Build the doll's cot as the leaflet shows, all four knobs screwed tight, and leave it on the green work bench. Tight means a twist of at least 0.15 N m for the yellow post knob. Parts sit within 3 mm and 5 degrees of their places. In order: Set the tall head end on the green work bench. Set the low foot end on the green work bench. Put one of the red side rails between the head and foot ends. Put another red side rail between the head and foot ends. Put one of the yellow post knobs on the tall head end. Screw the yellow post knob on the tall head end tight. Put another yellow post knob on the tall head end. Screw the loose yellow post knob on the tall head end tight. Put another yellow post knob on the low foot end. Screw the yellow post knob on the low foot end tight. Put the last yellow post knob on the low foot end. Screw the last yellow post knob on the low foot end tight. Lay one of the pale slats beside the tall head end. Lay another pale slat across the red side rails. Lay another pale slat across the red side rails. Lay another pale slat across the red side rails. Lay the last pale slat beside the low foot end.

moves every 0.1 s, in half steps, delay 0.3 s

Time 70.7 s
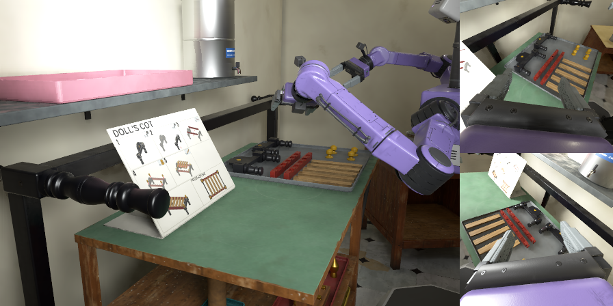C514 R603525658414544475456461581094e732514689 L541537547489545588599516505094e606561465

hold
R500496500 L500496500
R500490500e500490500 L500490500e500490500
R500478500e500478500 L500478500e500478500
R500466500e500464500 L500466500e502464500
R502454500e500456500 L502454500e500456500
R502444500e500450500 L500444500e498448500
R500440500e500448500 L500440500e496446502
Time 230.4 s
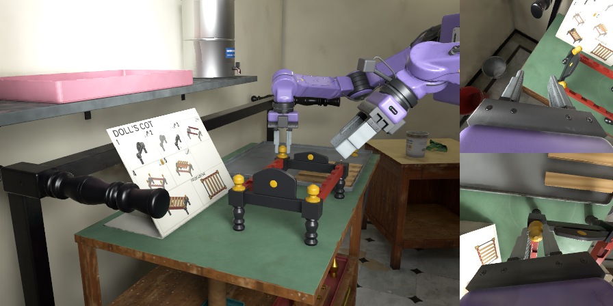C514 R538575563500600500593500462026e609525607 L548542436430571506509500600050e646491376

R500504502500588500500
R500504500500544500510
hold
hold
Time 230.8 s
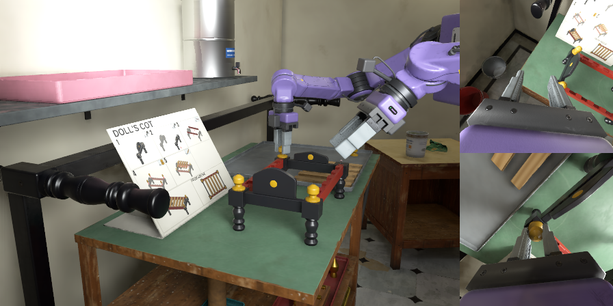C514 R538575563500600500545500411026e610526607 L547542437430571506509500600050e646491376

hold
R502500500500492500500
R502500500500450500500
R500500500500404500500
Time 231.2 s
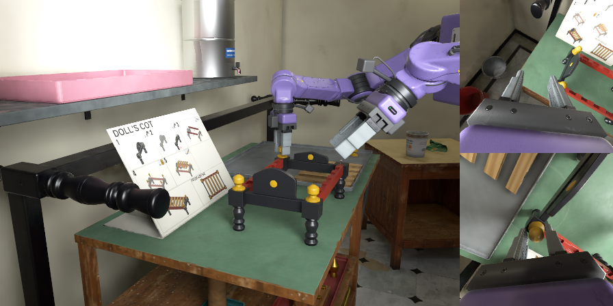C514 R538576563500600500535500406036e610527606 L547542437430571506509500600050e646491376

R498498502500372500500
R500498502500362500500
R500498500498362500500
R500500500498362500500
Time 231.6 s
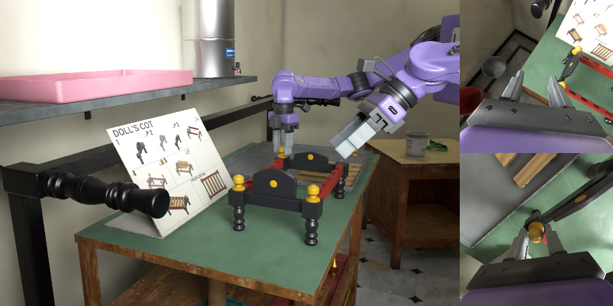C514 R538576563500600500568500427036e610525607 L547542437430571506509500600050e646491376

R500500500500362500500
R500500500500362500500
R500498500500362500500
R500500500500360500500e495480506
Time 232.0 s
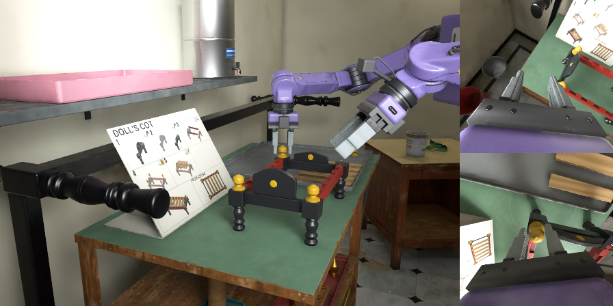C514 R538576563500600500598500518036e608518610 L547542437430571506509500600050e646491376

R500500500500360500500
R502500500500362500500
R500498502500362500500
R500500500498362500500
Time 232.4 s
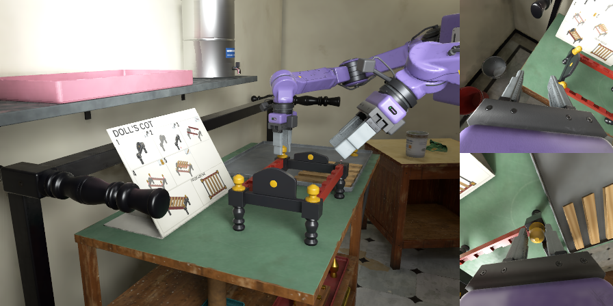C514 R538576563500600500548500588036e606513611 L547542437430571506509500600050e646491376

R500500500498362500500e496484502
R500500500500362500500
R500498500500360500500
R500500500500360500500
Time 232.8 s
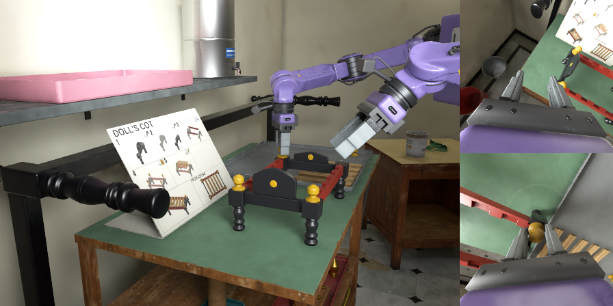C514 R538576563500600500462500593036e605509612 L547542437430571506509500600050e646491376

R500498500498362500500e496484502
R500500500500362500500
R500500500500362500500
R500500500500362500500
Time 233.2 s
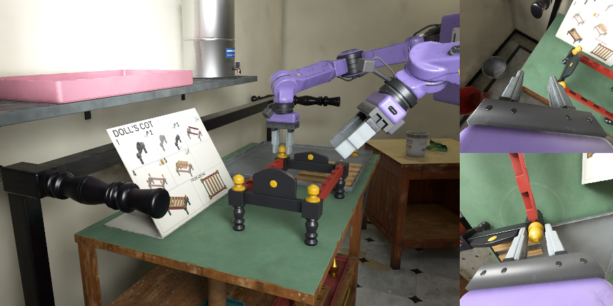C514 R538576563500600500408500539036e605506612 L547542437430571506509500600050e646491376

R500498500500362500500e500484502
R502500500500360500500
R502500500500360500500
R500500502500370498500
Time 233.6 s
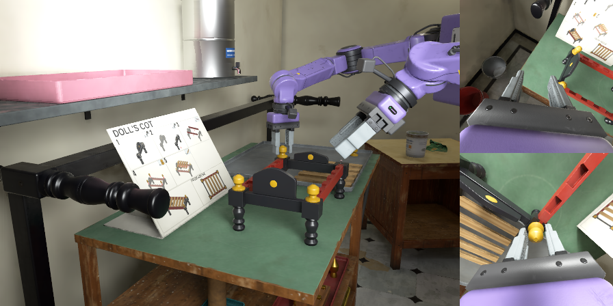C514 R538576563500600500417500444036e604502612 L547542437430571506509500600050e646491376

R500498500500412498500
R500500500500458500500
hold
hold
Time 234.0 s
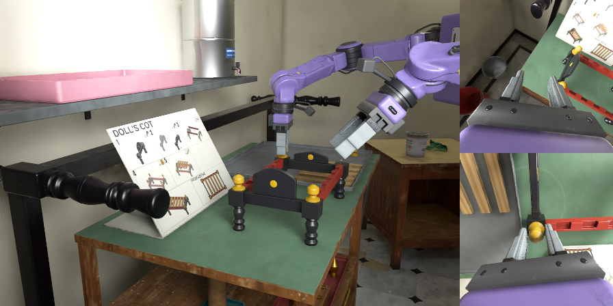C514 R538576563500600500482500402036e603499612 L547542437430571506509500600050e646491376

hold
R500500500500500500463
hold
hold
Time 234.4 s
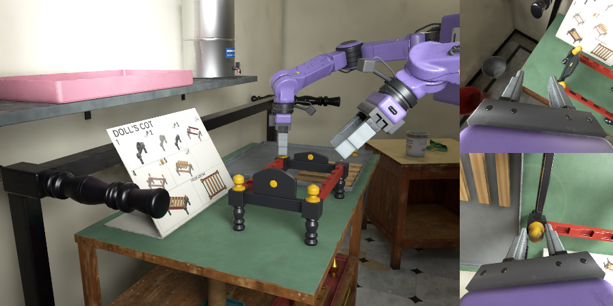C514 R538576563500600500487500401036e603499612 L547542437430571506509500600050e646491376

hold
R500500500500528500500
R500500500500574500500e502514500
R500500500500614500500
R500500502500634500500
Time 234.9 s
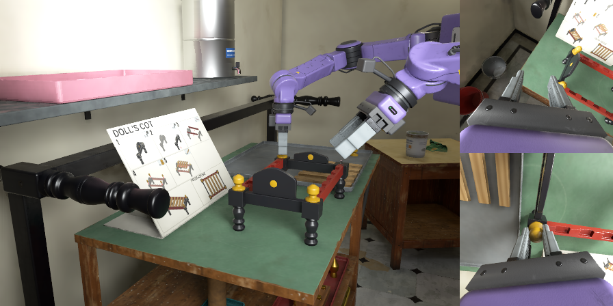C514 R538576563500600500488500401026e603499612 L547542437430571506509500600050e646491376

R500500500500638500500
R500500500500640500500e504522500
R500500500500640500500
R500500500498638500500
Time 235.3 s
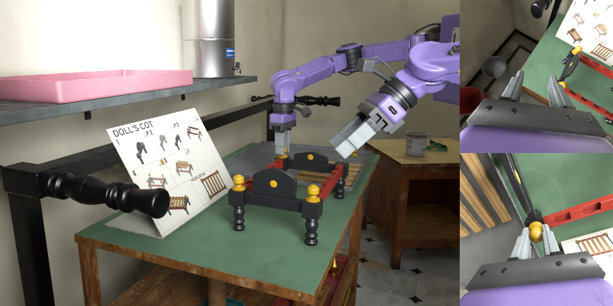C514 R538576563500600500425500433026e604502612 L547542437430571506509500600050e646491376

R500500500498638500500
R500500500498638500500e504522498
R500500500500640500500
R500500500500640498500
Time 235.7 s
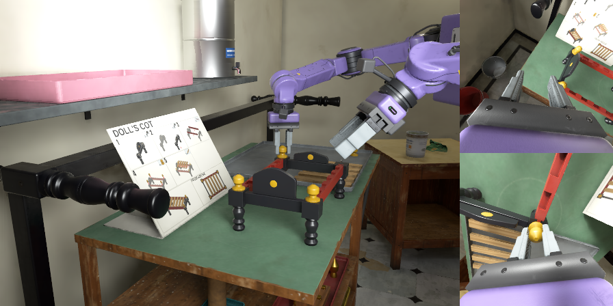C514 R538576563500600500401500516026e604505612 L547542437430571506509500600050e646492376

R500500500500640500500
R500500500500638500500e506524497
R500500500500638500500
R500500500500638500500
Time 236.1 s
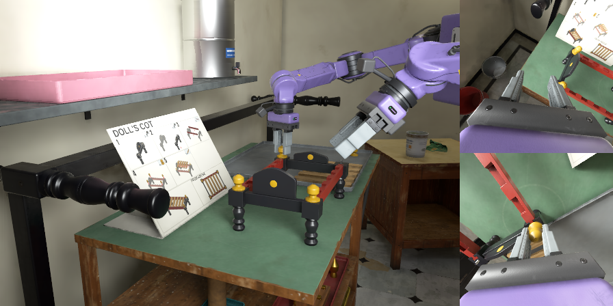C514 R538576563500600500441500581026e605508612 L547542437430571506509500600050e646491376

R500500500500638500500
R502500500500638500500e507528495
R502500500500640500500
R502500500500640500500
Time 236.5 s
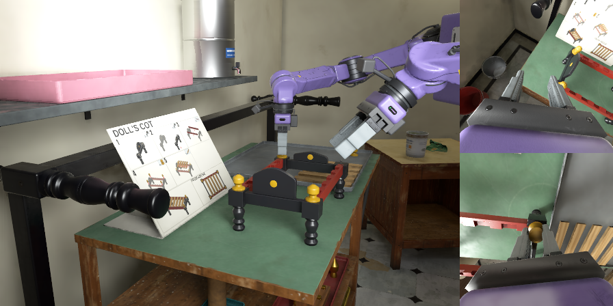C514 R538576563500600500537500593026e606513611 L547542437430571506509500600050e646491376

R500500500500638500500
R500500498500638500500
R500500498500638500500
R500500500500640500500e507532487
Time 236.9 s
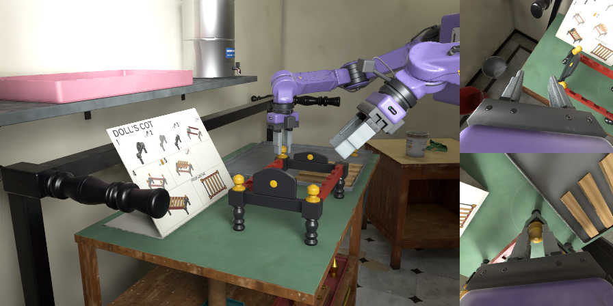C514 R538576563500600500596500530026e608518610 L547542437430571506509500600050e646491376

R502500500500640500500
R502500500500638500500
R502500500500612500500
R500500500500564500500
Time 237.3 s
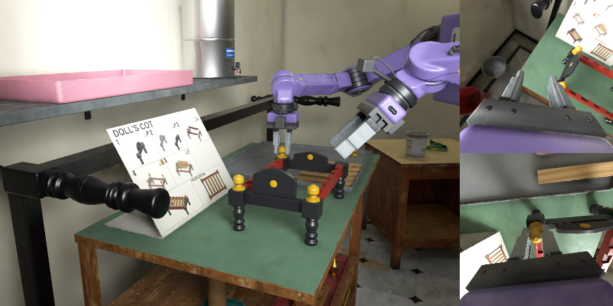C514 R538576563500600500583500444026e609523608 L547542437430571506509500600050e646491376

R500500500500524500510
hold
hold
hold
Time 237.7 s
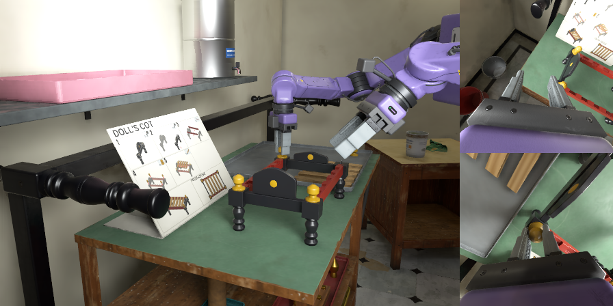C514 R538576563500600500536500407029e610526607 L547542437430571506509500600050e646491376

R500500500500472500500
R500500500500426500500
R500500500500386500500
R500500500500366500500
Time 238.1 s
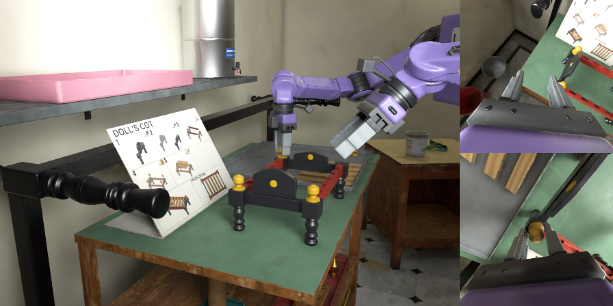C514 R538576563500600500539500408036e610526607 L547542437430571506509500600050e646491376

R500500500500362500500e493476509
R500498500500360500500
R500500500498360500500
R500500500498362500500
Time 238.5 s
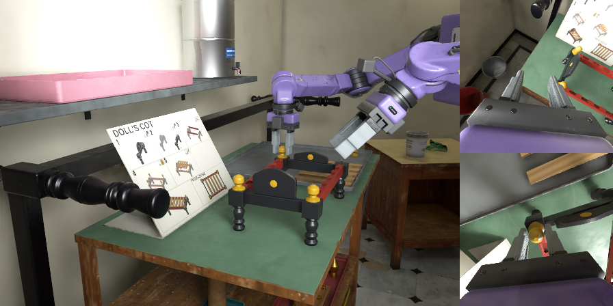C514 R538576563500600500588500453036e609522609 L547542437430571506509500600050e646491376

R500500500500362500500
R500498500500362500500e493478505
R500498500500362500500
R502500500500362500500
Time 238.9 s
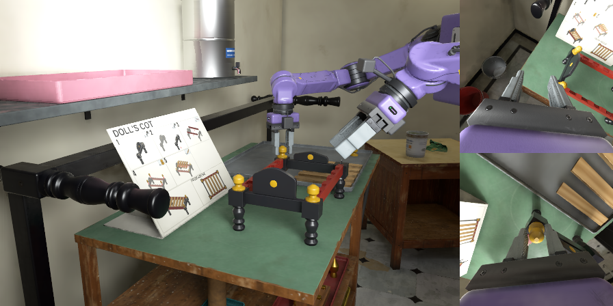C514 R538576563500600500587500549036e607516611 L547542437430571506509500600050e646491376

R500500500500360500500
R500500500500360500500
R500498500498362500500e498482504
R500498500498362500500
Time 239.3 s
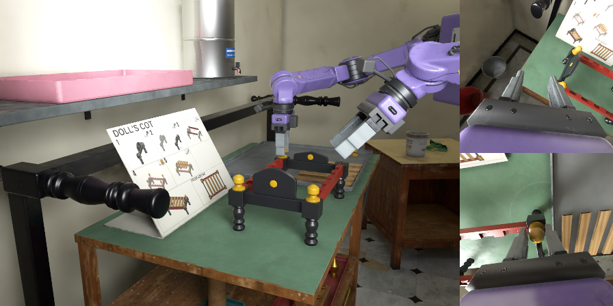C514 R538576563500600500528500596036e606513611 L547542437430571506509500600050e646491376

R500498500500362500500
R500500500500362500500
R500500500500362500500e498486502
R500500500498362500500
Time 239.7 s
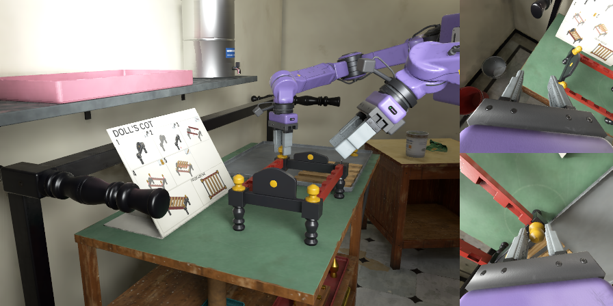C514 R538576563500600500434500575036e605507612 L547542437430571506509500600050e646491376

R502500500498360500500
R500498502500360500500
R500500500500362500500
R500500500500362500500e494484497
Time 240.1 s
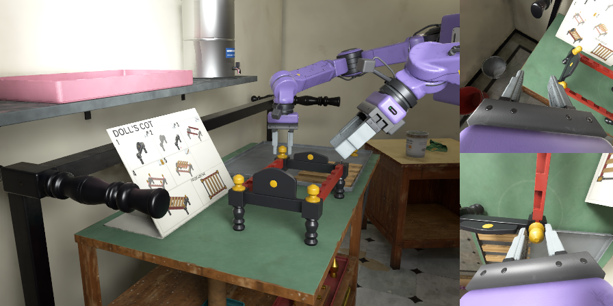C514 R538576563500600500400500507036e604505612 L547542437430571506509500600050e646491376

R500500500500362500500
R500500500500360500500
R500498500500388500500
R500500500500436500500
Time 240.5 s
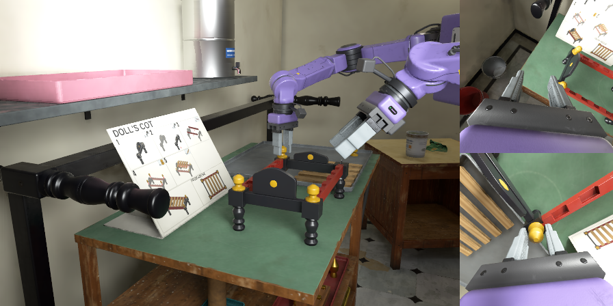C514 R538576563500600500441500420036e603501612 L547542437430571506509500600050e646491376

R500500500500476500500
R500500500
hold
hold
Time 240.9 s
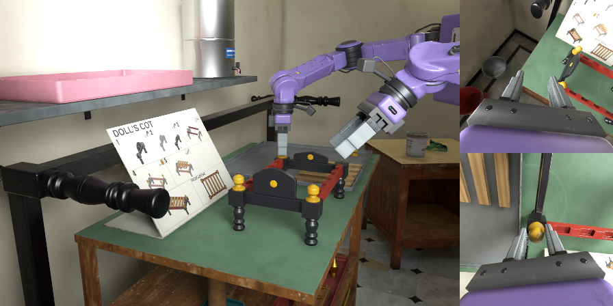C514 R538576563500600500488500401036e603499612 L547542437430571506509500600050e646491376

R500500500500502500463
hold
hold
hold
R500500500500526500500e504510502
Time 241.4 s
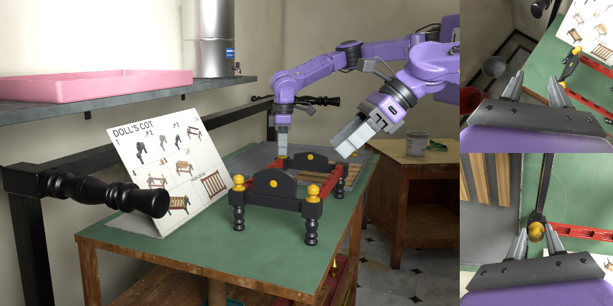C514 R538576563500600500487500401026e603499612 L547542437430571506509500600050e646491376

R500500500500574500500
R500500500500614500500
R500500500500634500500
R500500500500638500500e504520500
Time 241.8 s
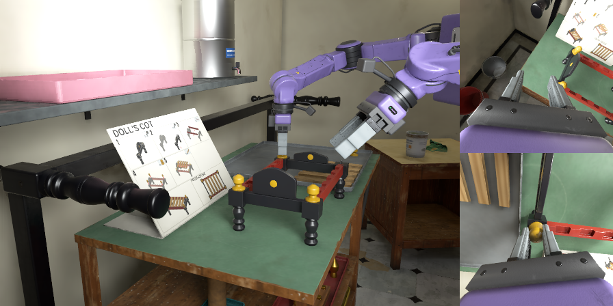C514 R538576563500600500483500401026e603499612 L547542437430571506509500600050e646491376

R500500500500640500500
R502500500498638500500
R502500500498638500500
R502500500500638500500e506520501
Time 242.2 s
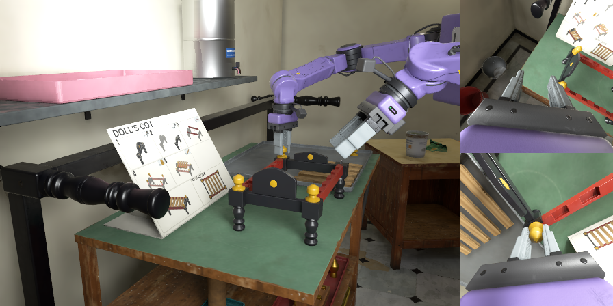C514 R538576563500600500412500452026e604503612 L547542437430571506509500600050e646491376

R500498500500640498500
R500498500500640498500
R500498500500640500500
R500500498500638500500e506522499
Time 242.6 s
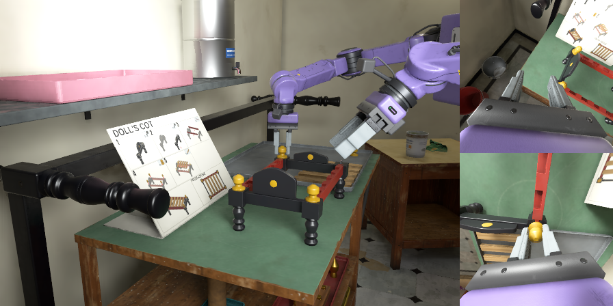C514 R538576563500600500404500527026e605505612 L547542437430571506509500600050e646491376

R502498498500638500500
R502498498500638500500
R502498500500638500500e506524497
R500500500500638500500
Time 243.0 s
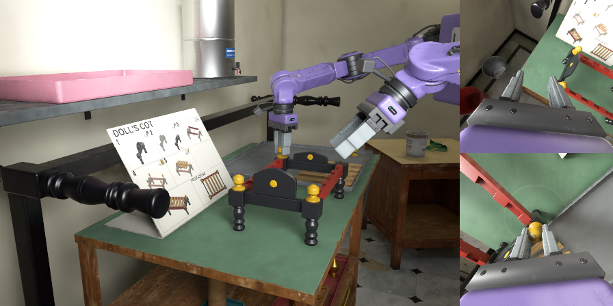C514 R538576563500600500471500596026e606510612 L547542437430571506509500600050e646491376

R500500500500640500500
R500500500500640500500
R500498500500640500500e507526493
R500498500500638500500
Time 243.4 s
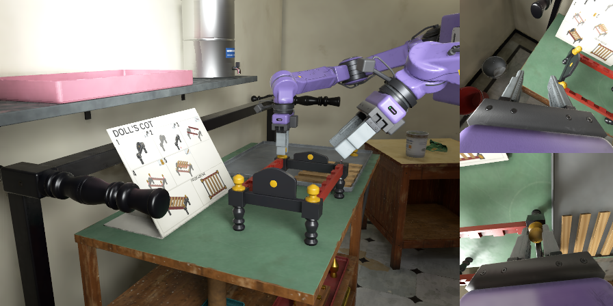C514 R538576563500600500546500589026e607513611 L547542437430571506509500600050e646491376

R502498500500638500500
R502498500500638500500
R502500500500638498500
R500500500500640498500e505532484
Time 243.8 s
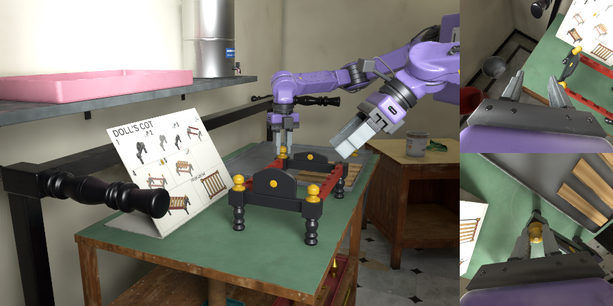C514 R538576563500600500598500519026e608518610 L547542437430571506509500600050e646491376

R500498498500640500500
R500498498500612500500
R500498498500564500500
R500498500498524500510
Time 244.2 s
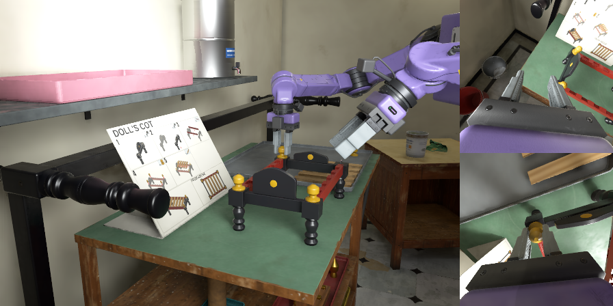C514 R538576564500600500569500427026e609524608 L547542437430571506509500600050e646492376

hold
R502500500
hold
R500500500500474500500
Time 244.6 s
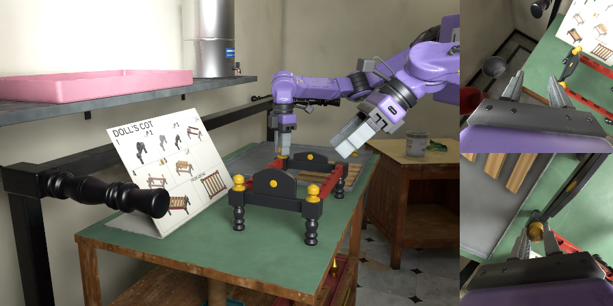C514 R538576563500600500535500406036e610526607 L547542437430571506509500600050e646491376

R500500500500430500500
R500500500500392500500
R500500500500376500500
R500500500500372500500
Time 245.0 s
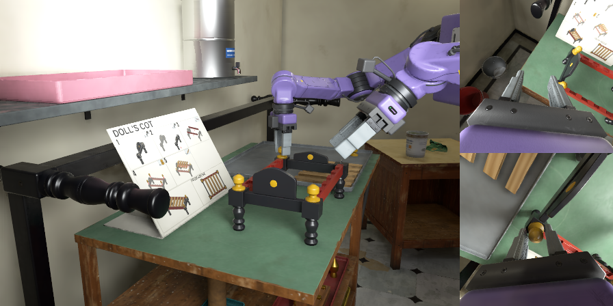C514 R538576563500600500544500410036e609525607 L547542437430571506509500600050e646492376

R500498500500372500500e497478510
R500498500500370500500
R500498500500372500500
R500500502500372500500
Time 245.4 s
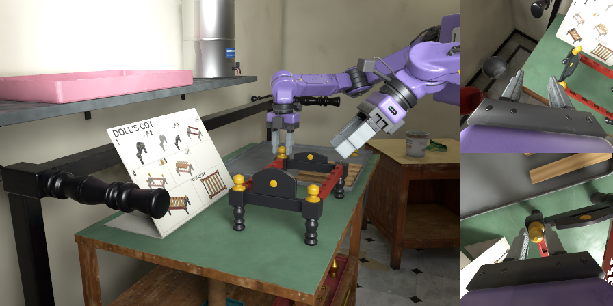C514 R538576563500600500594500467036e608520609 L547542437430571506509500600050e646491376

R500500500498372500500
R500500500498370500500
R500500500500370500500e497482506
R502500500500372502500
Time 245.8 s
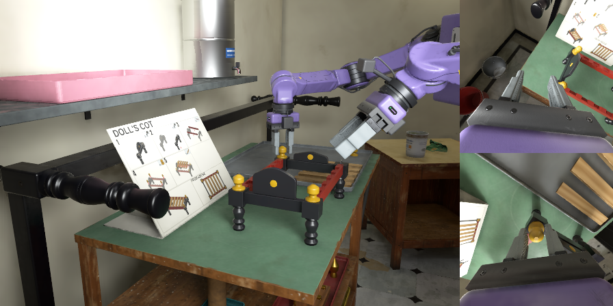C514 R538576563500600500588499547036e607515611 L547542437430571506509500600050e646491376

R502500500500372500500
R500498500500372500500
R500498500500372500500
R500498500498372500500e496484502
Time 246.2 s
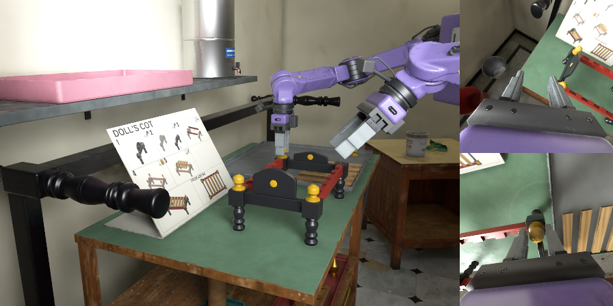C514 R538576563500600500534500594036e606512611 L547542437430571506509500600050e646491376

R500500500498370500500
R500500500500396500500
R500500502500440500500
R500500500500478500464
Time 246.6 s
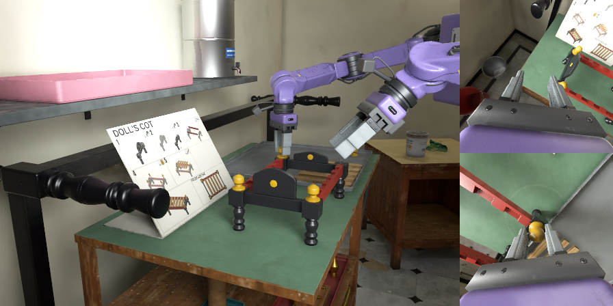C514 R538576563500600500445500584036e605508612 L547542437430571506509500600050e646491376

hold
hold
hold
R500500500500526500500
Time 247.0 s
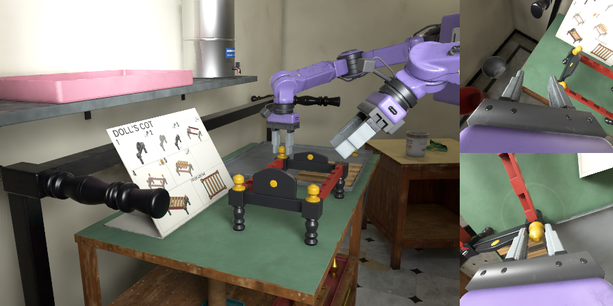C514 R538576563500600500419500558026e605506612 L547542437430571506509500600050e646491376

R500500500500570500500
R500500500500608500500e504520498
R500500500500624500500
R500500500500628500500
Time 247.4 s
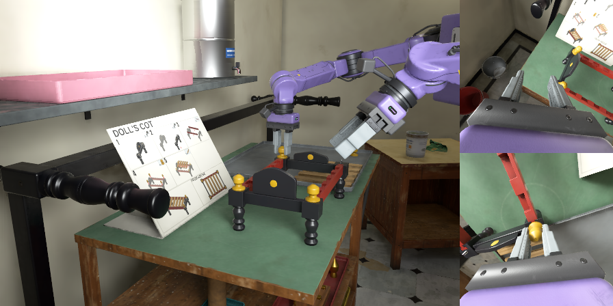C514 R538576563500600500424500566026e605507612 L547542437430571506509500600050e646491376

R500498500500628500500
R500498500500628500500e506522497
R500498500500628500500
R502500500500630500500
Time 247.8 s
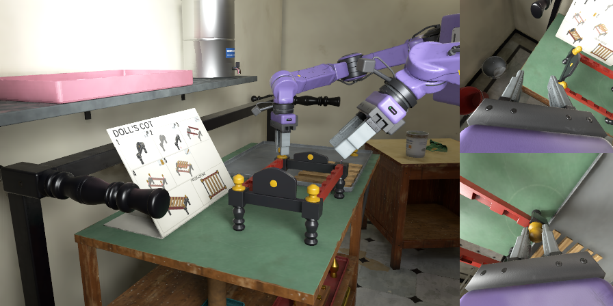C514 R538576563500600500493500600026e606511612 L547542437430571506509500600050e646491376

R500500500500630500500
R500498498500630500500
R500498498500630500500e505528490
R500498500500630500500
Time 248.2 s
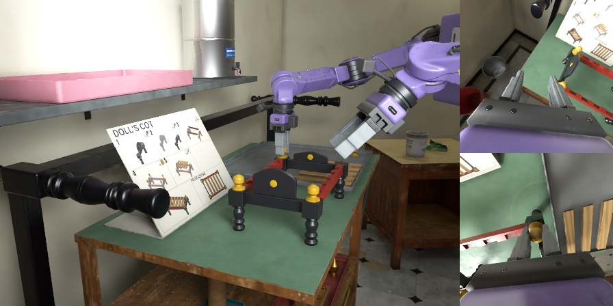C514 R538576563500600500568500573026e607515611 L547542437430571506509500600050e646491376

R500500500500630500500
R500500500500630500500
R500500500500630500500
R500500500500632500500
